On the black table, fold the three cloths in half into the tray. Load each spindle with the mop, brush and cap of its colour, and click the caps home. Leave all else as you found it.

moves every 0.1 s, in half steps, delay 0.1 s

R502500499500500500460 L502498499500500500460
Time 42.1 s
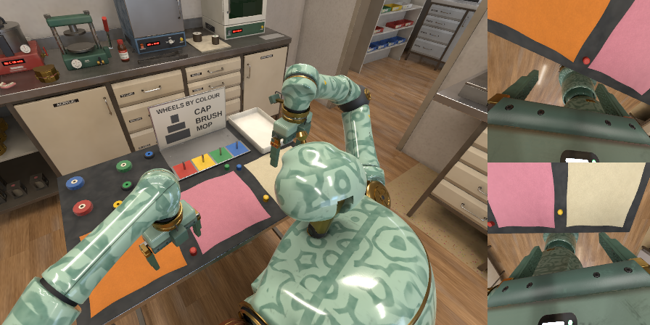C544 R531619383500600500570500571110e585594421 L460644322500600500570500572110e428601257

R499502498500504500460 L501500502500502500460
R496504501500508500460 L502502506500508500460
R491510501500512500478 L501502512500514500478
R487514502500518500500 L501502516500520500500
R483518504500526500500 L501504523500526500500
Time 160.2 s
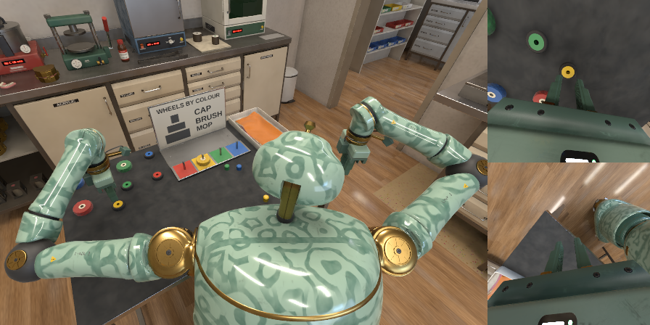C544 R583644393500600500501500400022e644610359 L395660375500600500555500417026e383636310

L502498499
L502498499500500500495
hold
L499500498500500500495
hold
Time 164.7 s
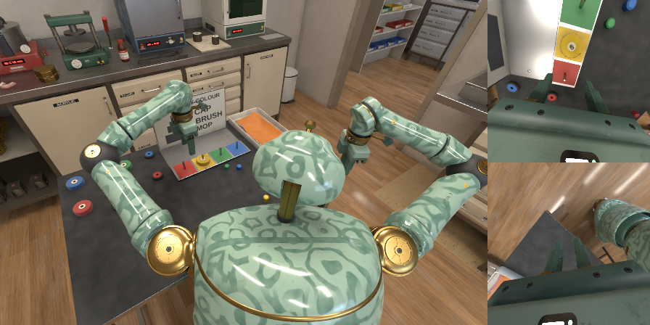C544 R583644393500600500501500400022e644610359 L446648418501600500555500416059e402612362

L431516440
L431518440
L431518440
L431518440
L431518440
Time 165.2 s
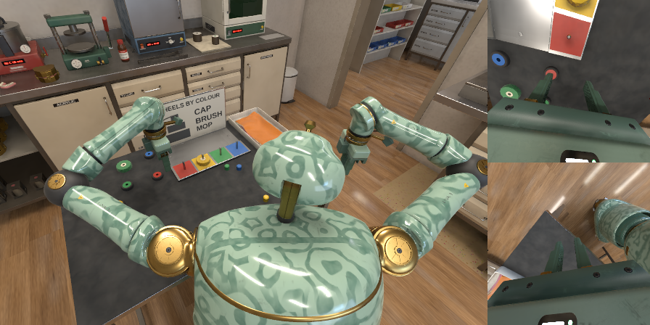C544 R583644393500600500501500400022e644610359 L427653402501600501555500416059e389620343

L432518442
L432518442
L431516440
L431516440498500501500
L431518440
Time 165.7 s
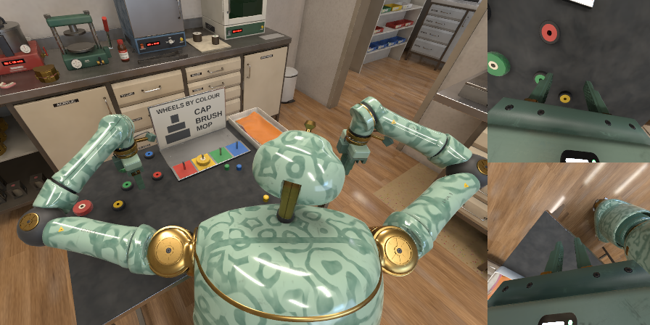C544 R583644393500600500501500400022e644610359 L408658386501600501555500416059e383629322

L432520442
L444530453
L460540466498500501500
L479544480
L492542491
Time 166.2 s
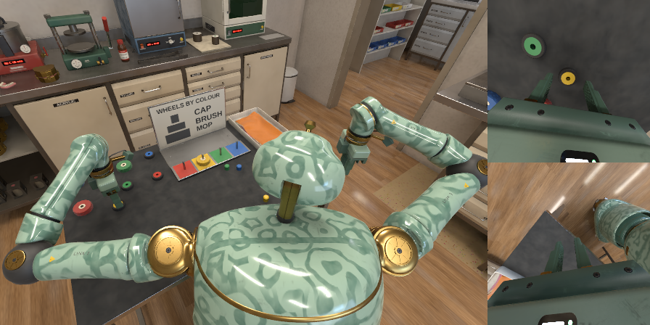C544 R583644393500600500501500400022e644610359 L395667375501600500555500416059e383637307

L498534497
L500524500
L500510500
L502502499
hold
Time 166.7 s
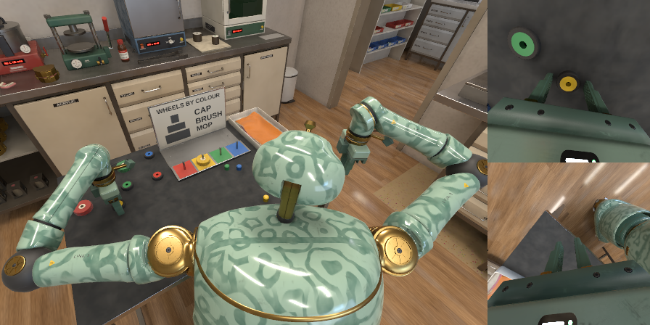C544 R583644393500600500501500400022e644610359 L395673375500600500555500416059e383638306

hold
L500498500500500500495
hold
L499500498500500500495
hold
L500498500500500500495
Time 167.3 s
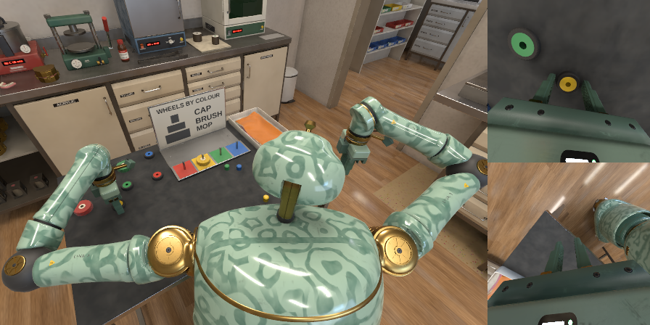C544 R583644393500600500501500400022e644610359 L395673375500600500555500416051e383638306

hold
L502498499500500500495
L501500497
L499500498500500500495
hold
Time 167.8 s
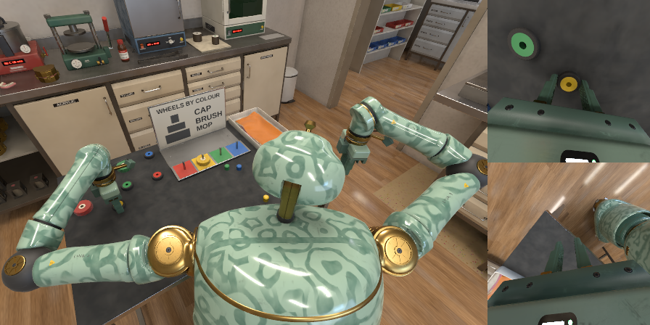C544 R583644393500600500501500400022e644610359 L395673375500600500555500416042e383638306

hold
hold
L500486500
L500470500e499500510
L505454504
L512444511
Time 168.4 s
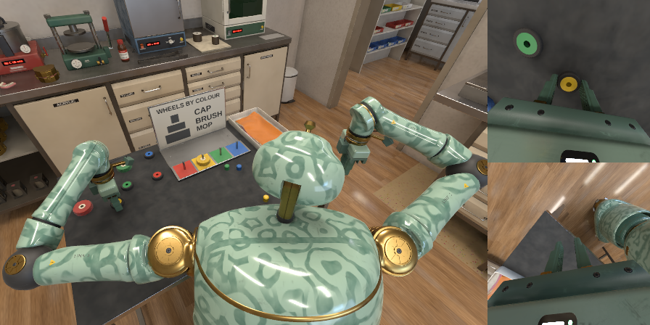C544 R583644393500600500501500400022e644610359 L395667375500600500555500416042e383637308

L533452531
L553466554
L566478566
L569486567
L568490565
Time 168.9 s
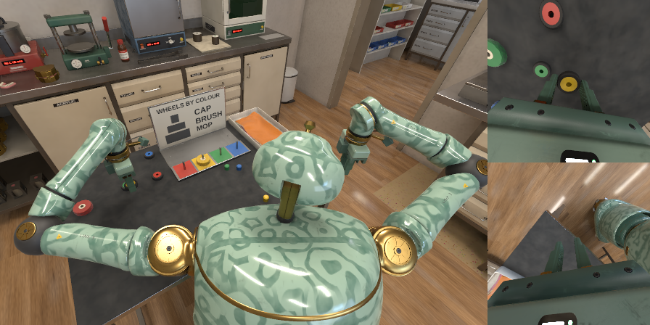C544 R583644393500600500501500400022e644610359 L410658389500600499555499416042e384629327

L567490568
L567490568
L569492567503500501500
L571492563
L575494561
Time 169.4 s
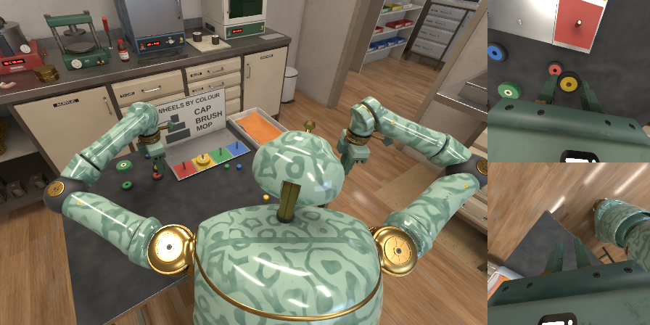C544 R583644393500600500501500400022e644610359 L429656408500600499555499416042e392622349

L578496558
L578498556
L579498553
L579498553
L567498546
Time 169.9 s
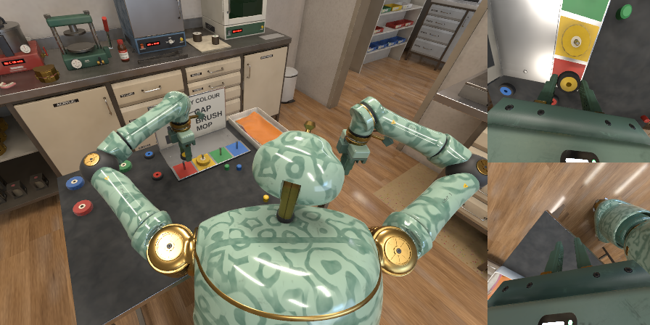C544 R583644393500600500501500400022e644610359 L451656423500600499555499416042e406618369

L555500535
L538504525
L523506516
L510508508
L503508501
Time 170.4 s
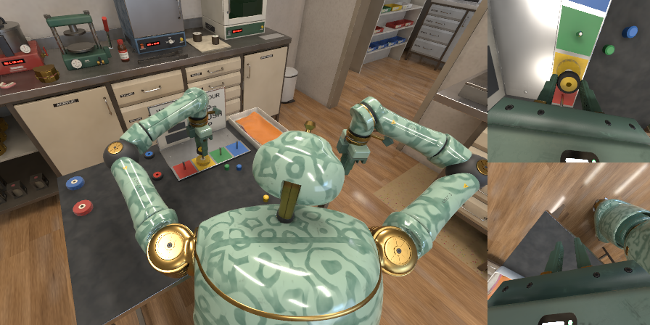C544 R583644393500600500501500400022e644610359 L461657430500600500555500416042e414618376

hold
hold
L500498500
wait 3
L499500498
L498502497
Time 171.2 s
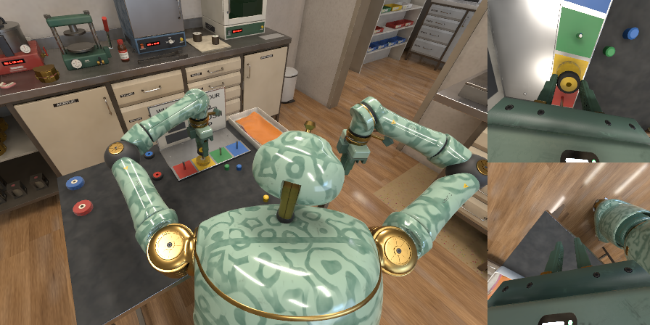C544 R583644393500600500501500400022e644610359 L461658430500600500555500416042e414618376

L498504497
L498504497
L499504498
L499504498
L499506498
